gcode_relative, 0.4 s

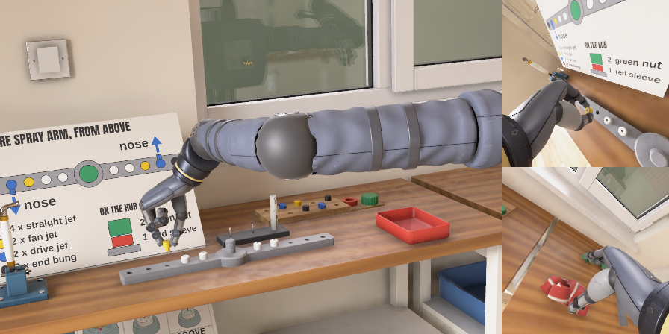R 559 -155 1052, 0 0 -100, 100 0 0, 96, tips 15 -12 123, 21 106 124, 4 106 125, -13 107 122, -28 104 102. L 456 721 870, 0 0 -100, -36 -93 0, 3, tips 15 -34 124, 16 -59 126, 6 -45 63, -10 -42 56, -22 -41 51. Base. Camera -806 761 1314, 96 -16 -24, -18 -98 -6

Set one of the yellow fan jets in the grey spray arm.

T2 G91 G1 X-0.1 Y0.3 Z-3.1 A0.0 B0.0 C0.0 S0.0
